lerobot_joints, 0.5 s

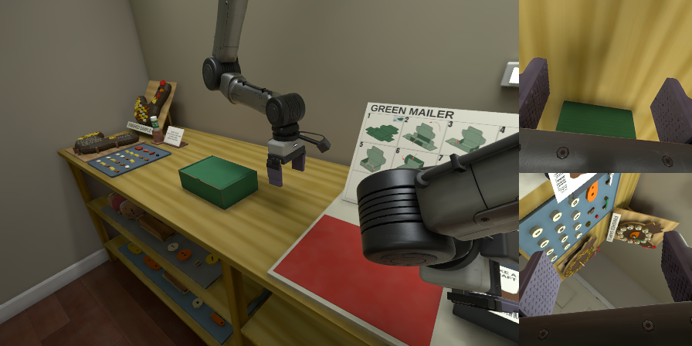R joints -50 59 -63 109 -84 -86 13, -41 -372 224, 80 -26 -54, 59 45 67, 94. L joints -6 32 -88 116 -5 -84 15, 12 86 140, 0 0 -100, -96 -27 0, 94. Torso joints 751. Base. Camera -390 -431 478, 46 76 -45, 83 -55 -7
{"right_j1.pos": -50.0, "right_j2.pos": 58.7, "right_j3.pos": -62.8, "right_j4.pos": 109.2, "right_j5.pos": -83.6, "right_j6.pos": -86.1, "right_j7.pos": 12.5, "right_grip.pos": 100, "left_j1.pos": -6.0, "left_j2.pos": 32.1, "left_j3.pos": -87.8, "left_j4.pos": 116.4, "left_j5.pos": -5.1, "left_j6.pos": -84.2, "left_j7.pos": 14.6, "left_grip.pos": 100, "t1.pos": 751.3, "forward.pos": 0.0, "left.pos": 0.0, "turn_left.pos": 0.0}

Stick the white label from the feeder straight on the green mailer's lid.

{"right_j1.pos": -50.0, "right_j2.pos": 58.5, "right_j3.pos": -62.9, "right_j4.pos": 109.1, "right_j5.pos": -83.6, "right_j6.pos": -86.1, "right_j7.pos": 12.5, "right_grip.pos": 100, "left_j1.pos": -6.1, "left_j2.pos": 32.2, "left_j3.pos": -87.9, "left_j4.pos": 116.4, "left_j5.pos": -5.2, "left_j6.pos": -84.1, "left_j7.pos": 14.7, "left_grip.pos": 100, "t1.pos": 751.3, "forward.pos": 18.4, "left.pos": -60.5, "turn_left.pos": 0.4}
